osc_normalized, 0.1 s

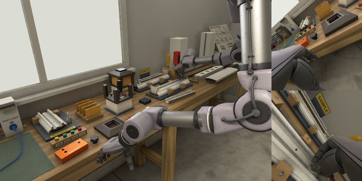R 433 -528 803, -14 -36 -92, 96 -28 -3, 1, tips 15 39 124, 21 55 125, 5 55 125, -11 40 61, -27 38 56. L 356 355 745, 0 0 -100, -100 0 0, 96, tips 15 12 123, 26 -105 124, 5 -106 125, -16 -106 122, -40 -102 103. Base. Camera -19 795 1264, 50 -78 -37, -85 -53 -4

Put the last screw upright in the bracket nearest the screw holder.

[0.001, 0.000, -0.005, 0.000, 0.000, 0.000, 1.00, 0.000, 0.000, 0.000, 0.000, 0.000, 0.000, 0.000, 0.000, 0.000, 0.000, 0.000, 0.000, 0.000, 0.000, 0.000, 0.000, 0.000, 0.000, 0.000, 0.000, 0.000, -1.00, 0.000, 0.000, 0.000, 0.000, 0.000, 0.000, 0.000, 0.000, 0.000, 0.000, 0.000, 0.000, 0.000, 0.000, 0.000, 0.000, 0.000, 0.000]
